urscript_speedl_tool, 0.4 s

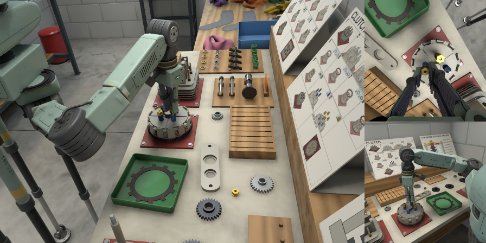R -83 566 817, -1 100 0, -70 0 72, 16. Base. Camera 691, -6 61 79, 100 9 0

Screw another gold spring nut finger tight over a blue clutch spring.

speedl(in_tool([0.001, 0.000, 0.016, 0.00, 0.00, 0.00]), a=5)
rq_move(255)
set_base([0.000, 0.000, 0.000])
